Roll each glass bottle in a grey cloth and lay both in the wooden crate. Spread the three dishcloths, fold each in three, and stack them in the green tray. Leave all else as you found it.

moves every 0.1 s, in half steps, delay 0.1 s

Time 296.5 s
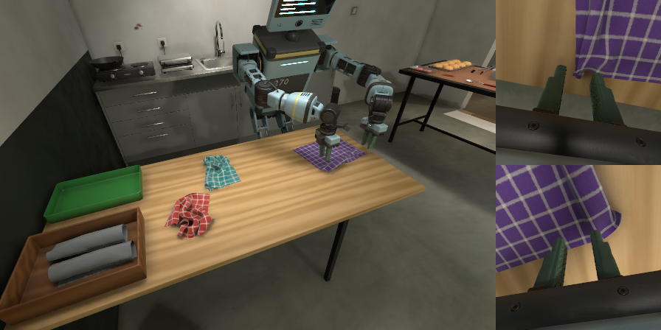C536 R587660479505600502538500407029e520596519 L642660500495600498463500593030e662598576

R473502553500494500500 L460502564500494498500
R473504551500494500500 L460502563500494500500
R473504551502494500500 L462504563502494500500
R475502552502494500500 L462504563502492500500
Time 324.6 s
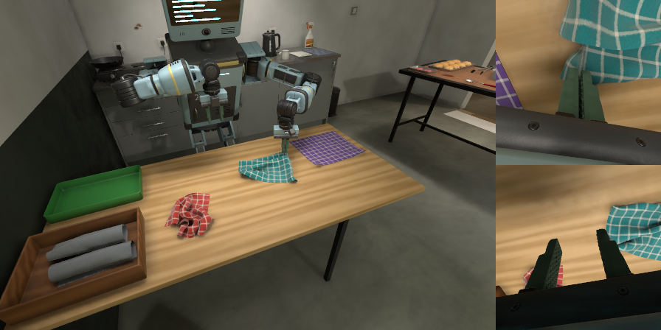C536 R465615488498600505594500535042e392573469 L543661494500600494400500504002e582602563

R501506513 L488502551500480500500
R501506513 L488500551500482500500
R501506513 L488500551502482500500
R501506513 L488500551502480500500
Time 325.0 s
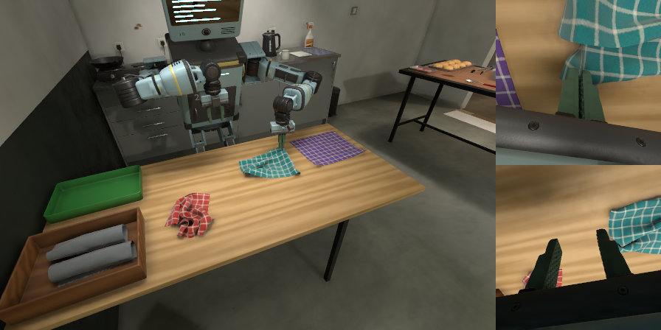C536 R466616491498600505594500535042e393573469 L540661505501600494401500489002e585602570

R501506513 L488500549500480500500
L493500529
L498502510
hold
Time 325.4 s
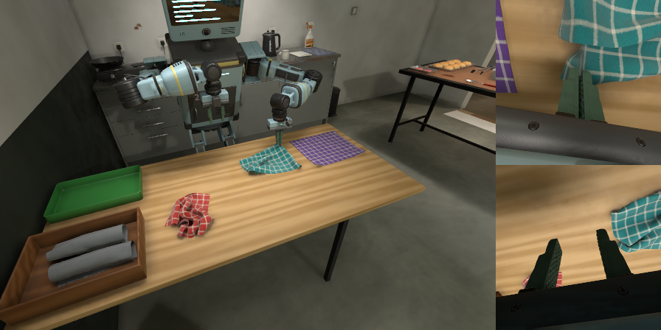C536 R466617493498600505594500535042e393574469 L538661513501600494402500479002e586602576

L500500500502500500500
hold
hold
hold
L499500498
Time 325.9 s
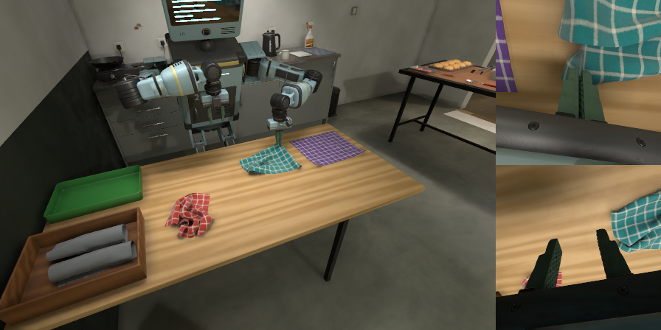C536 R466617493498600505594500535042e393574469 L538661513501600495402500479002e586602576

L497500497 B500501500
L494500499 B500503500
L492500498 B500505500
L488500497 B501507500
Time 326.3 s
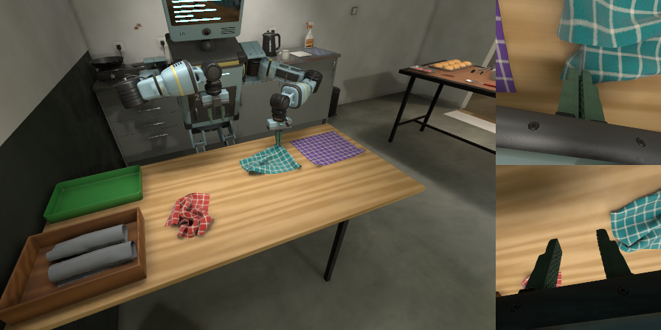C536 R466617493498600505594500535042e394574469 L538661513501600495402500479002e587603576

L484500496 B501509499
L481502493e496498483 B501510499
L477502492 B500512500
L475500494 B500513500
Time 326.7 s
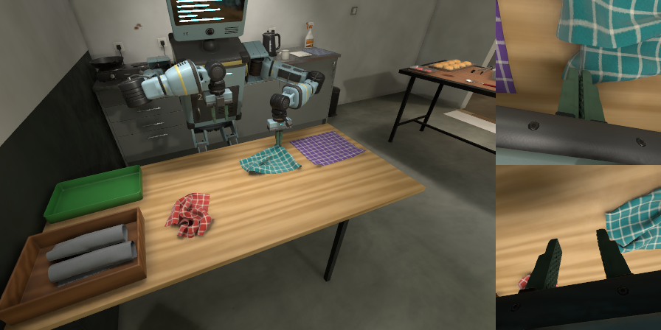C536 R470617494498600505594500535042e397574470 L538661513501600495402500479002e589603573

L475500494 B501514499
L473500492 B501515499
L469500491500498500500 B501516500
L469500493 B501516500
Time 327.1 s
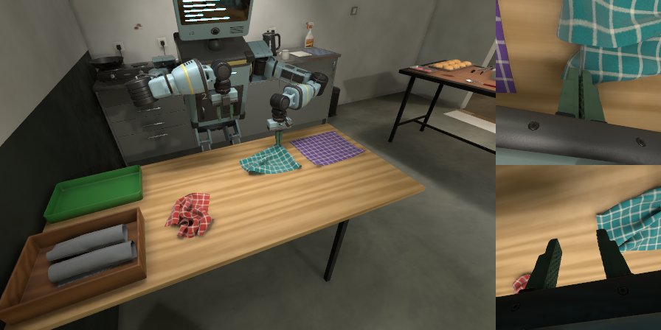C536 R476617496498600505594500535042e402574472 L538661513501600495402500479002e593604570

L469500493 B501516499
L469500491 B501516499
R500500500 L471500491 B501516499
L473500492 B501515500
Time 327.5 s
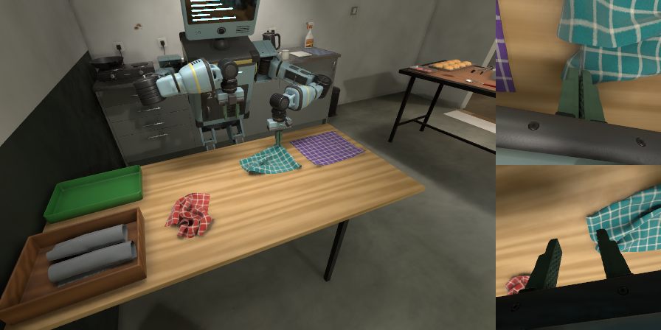C536 R482617498498600505594500534042e409574474 L538661513501600495402500479002e596606566

L473500492 B501514500
L475500492 B501513499
L477500494 B501511499
L481500495 B501510500
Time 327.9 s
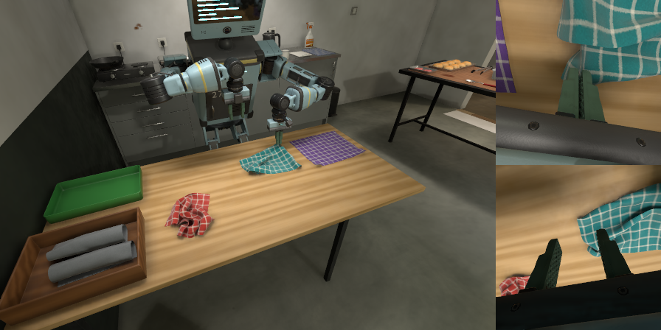C536 R488617500498600505594500534042e415573476 L538661513501600495402500479002e599608562

L482500496 B501509500
L486500497 B500507500
L492500498 B500505500
L494500499
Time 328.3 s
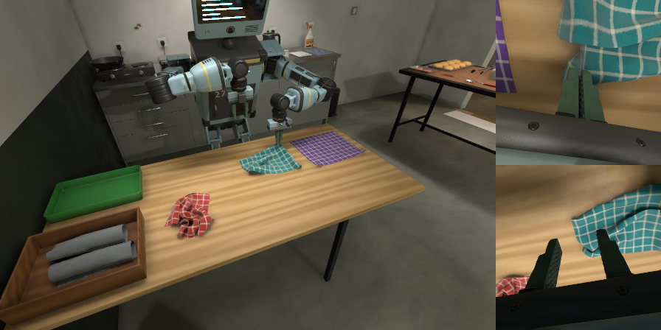C536 R492617501498600505594500534042e419573477 L538661513501600495402500479002e601609560

hold
hold
hold
hold
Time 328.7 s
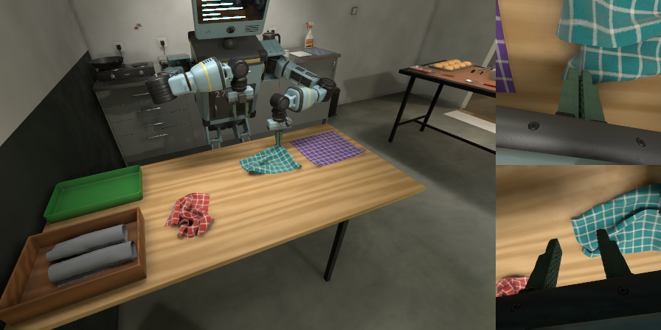C536 R492617501498600505594500534042e419573477 L538661513501600495402500479002e601609560

R506526485500500500488 L500502500500498500500
R507550469 L500504500500496500500
R509562463 L500506500500496500500
R509560463 L502504500500496500500
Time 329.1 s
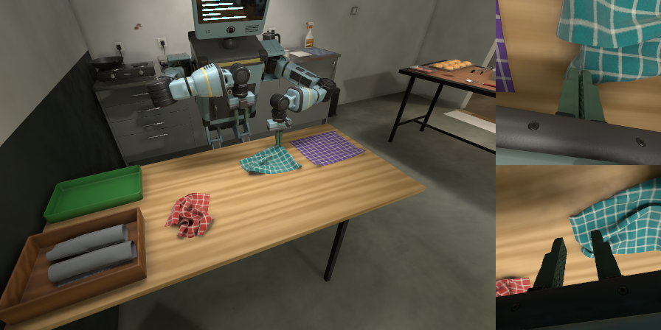C536 R493624497498600505594500534030e419577477 L538662513501600495403500477002e601609560

R510560465 L502504500500496500500
R510558465 L502504500500496500500
R511560464 L500506500500496500500
R509560463 L500506500500496500500
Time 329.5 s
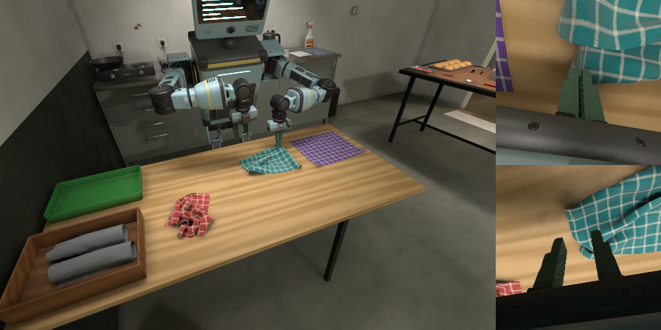C536 R495637489498600505594500534030e419584477 L538662513501600495403500474002e601610561

R508560465 L500506500500496500500
R509558469 L502508500500496500500
R512556476 L502510500500496500500
R513554480 L502512500500494500500
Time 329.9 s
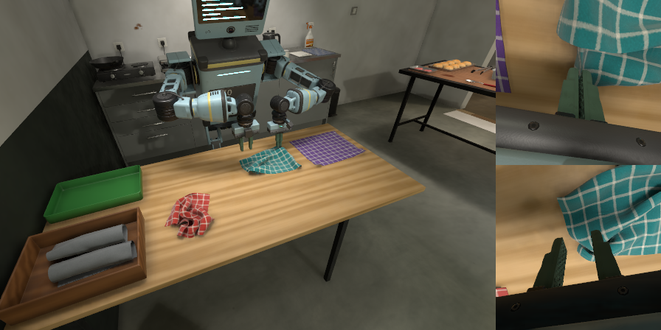C536 R497650482498600505594500534030e420591477 L538664513502600495404500472002e600611561

R512554484 L502516500500494500500
R511552486 L501518502500494500500
R511548488 L501516502500494500500
R508548492 L502516500500494500500
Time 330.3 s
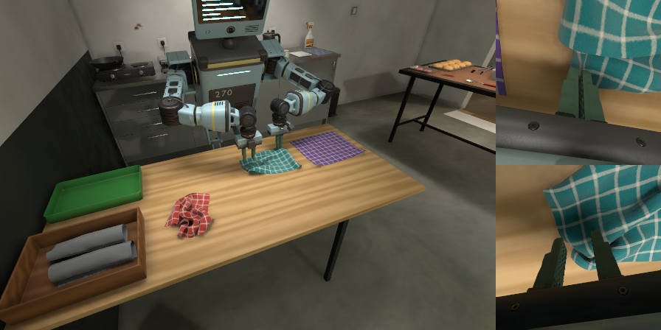C536 R500661479498600505594500534030e423597478 L539668514502600495405500467002e600612562

R505544495500498500500 L502514500
R503538497 L502512500
R503522497 L502508500
hold
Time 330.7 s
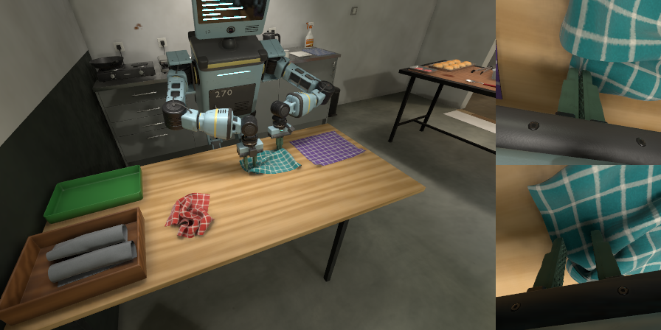C536 R501670478498600506594500535030e426601479 L539670514502600495406500466002e600614563

R500500500
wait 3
R500502500 L500502500
hold
R500504500 L500504500
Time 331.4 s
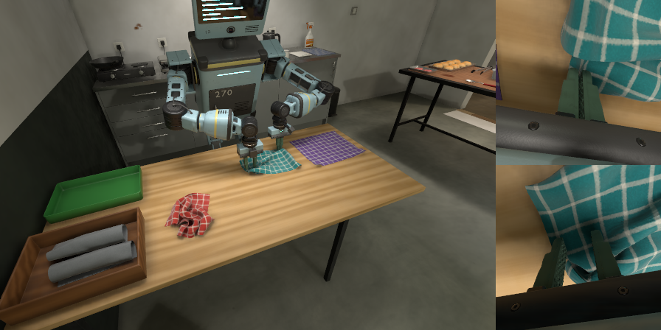C536 R501670478498600505594500535030e426602479 L539671514502600495406500466002e600614563

R500504500
R500504502 L498502500
R500504498 L500502498
R505504487 L505504487
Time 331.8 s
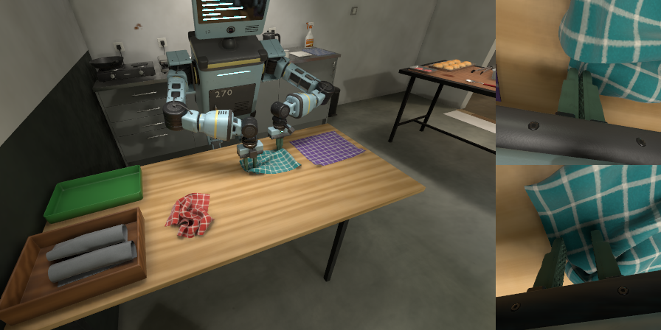C536 R501671478498600505594500535030e426602480 L539671514502600495406500466002e600614563

R510504476 L510502476
R511502470 L511502472
R511502470 L511502470
R511502470 L511500470
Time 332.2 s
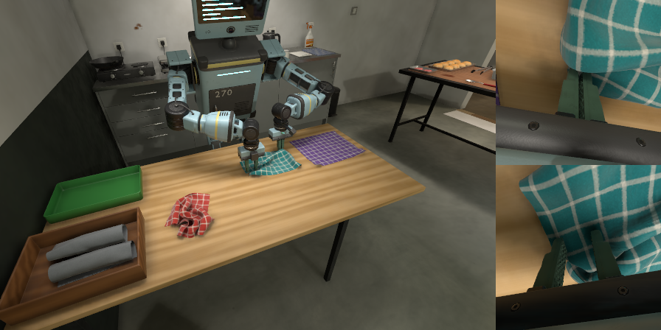C536 R503672474498600506594500535030e428603480 L540671510502600495406500466002e599614561

R511504470 L511500470
R509504469 L511500470
R509504469 L511500470
R511504470 L511502470
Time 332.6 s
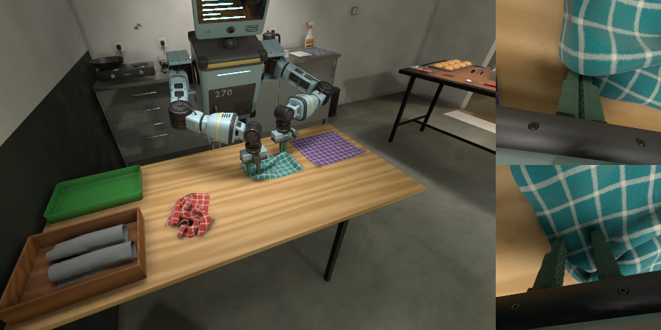C536 R505672467498600506594500535030e432602480 L543671503502600495406500466002e598613559

R511504470 L511502472
R511506470 L509500471
R510506467 L509500469
R510504467 L511502470
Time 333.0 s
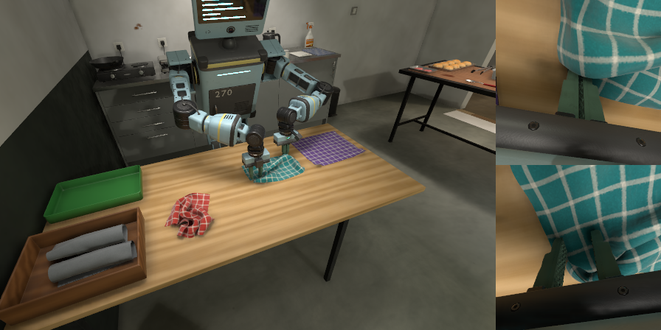C536 R508672461498600506594499535030e436602481 L545671497502600495406500466002e596613557

R509504469 L511502472
R511506470 L511500472
R511504472 L510502474
R506504483 L506502483
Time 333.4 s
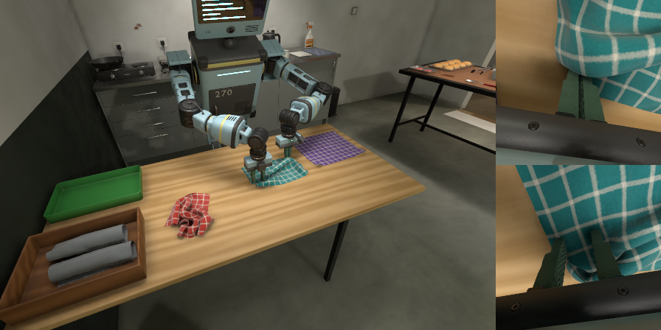C536 R510672455499600506594499535030e442602483 L547671491502600495406500466002e595612554

hold
hold
hold
R500498500500500500506
R500484500498500500500
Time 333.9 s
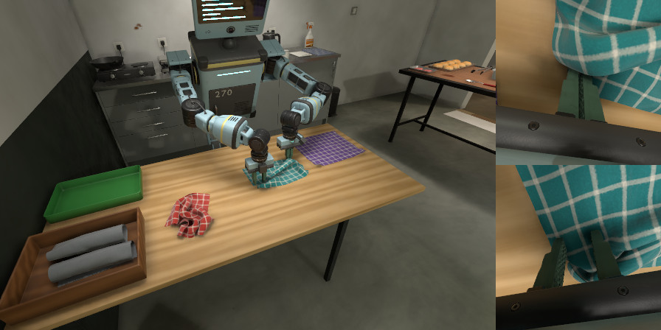C536 R511672452498600506594499535030e444602484 L548671489502600495406500466002e594612553

R497468503
R496460509498502501500
R492462515500502502506
R488470526
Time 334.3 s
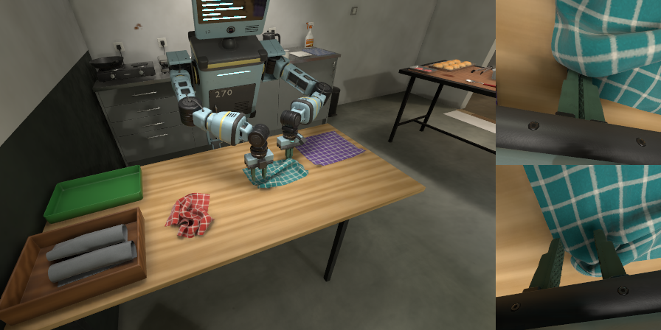C536 R510667453498600504594500534036e441599482 L548671489502600495406500466002e594612553

R481478535
R477486544
R474490547
R474492549
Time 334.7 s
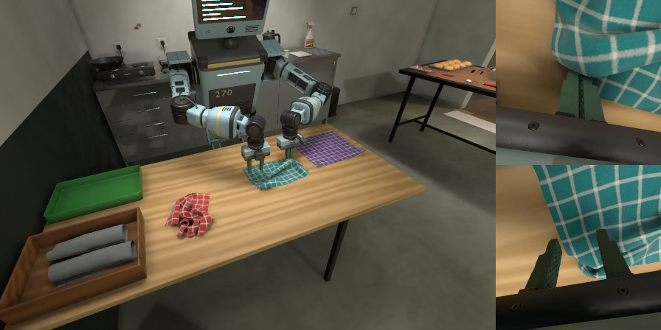C536 R507661460498600504594501534042e434596480 L548671489502600495406500466002e594612553

R474490549
R474490549
R474492547
R482496531
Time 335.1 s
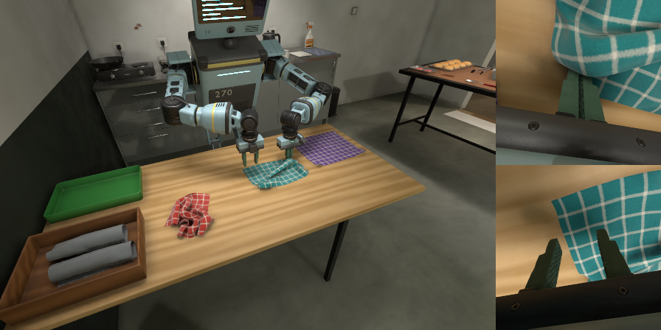C536 R501659471498600504594501534042e425596478 L548671489502600495406500466002e594612553

hold
R500500500
hold
R502502500
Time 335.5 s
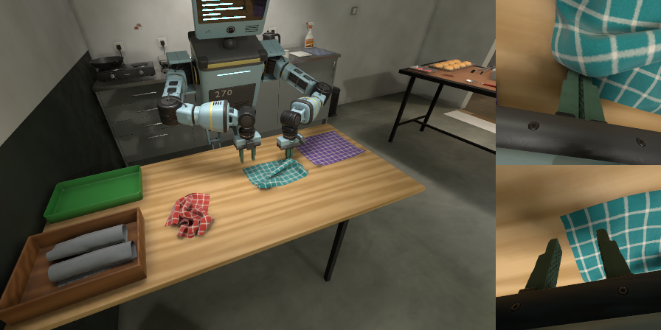C536 R498658475498600504594501534042e423596478 L548671489502600495406500466002e594612553

R505520503
R509540506
R508548508502498499500
R508546508
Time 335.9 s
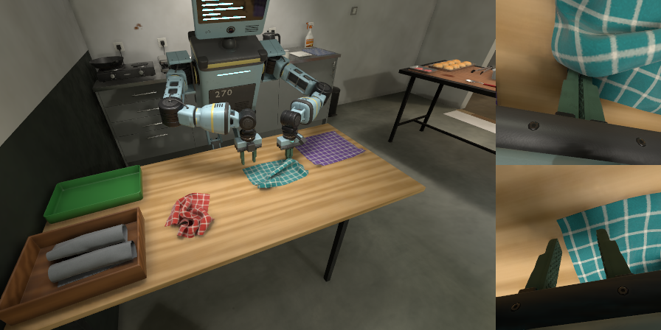C536 R499663476498600504594501534042e424598478 L548671489502600495406500466002e594612553

R505538505
R503526503
R500514500
hold
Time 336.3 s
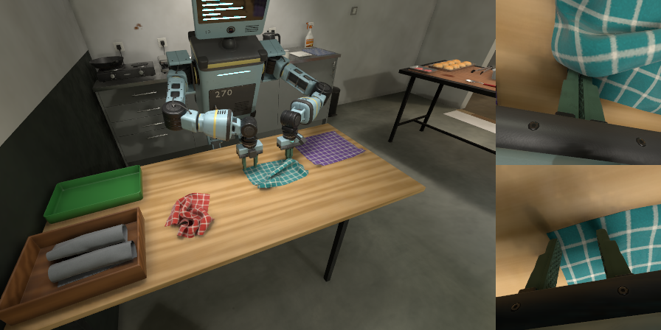C536 R501671477499600505594500535042e425602479 L548671489502600495406500466002e594612553

hold
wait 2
R500504500
R500508500
R500510500
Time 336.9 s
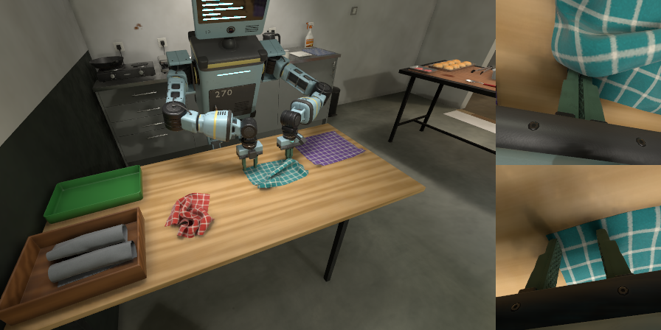C536 R501671477499600505594499535042e425603480 L548671489502600495406500466002e594612553

R500510500
hold
R500510500500500500494
R502510500
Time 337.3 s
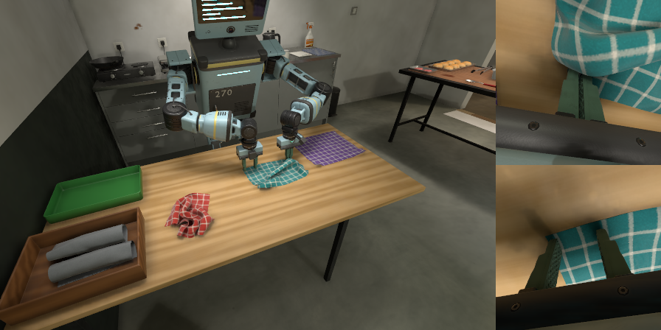C536 R501672477499600505594500535042e425603480 L548671489502600495406500466002e594612553

R503508503502500500494
hold
R503508503502500500495
hold
